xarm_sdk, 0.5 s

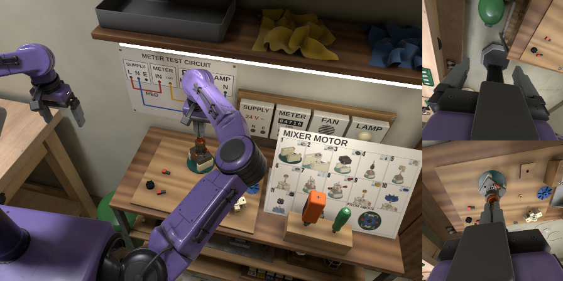R 585 -254 180, 0 0 -100, -6 -100 0, 7. L 465 135 294, 0 0 -100, 0 -100 0, 94. Base. Camera -128 -403 947, 66 10 -74, 16 -99 0
right.set_servo_cartesian([584.5, -253.7, 180.3, 179.8, -0.1, -3.7])
right.set_gripper_position(65)
left.set_servo_cartesian([465.2, 134.8, 293.8, -180.0, 0.0, 0.0])
left.set_gripper_position(850)
base.move(0.0, 0.0, 0.0)

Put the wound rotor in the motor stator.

right.set_servo_cartesian([584.5, -253.7, 126.8, 179.8, 0.0, -3.7])
right.set_gripper_position(0)
left.set_servo_cartesian([465.2, 134.9, 294.0, -180.0, 0.0, 0.0])
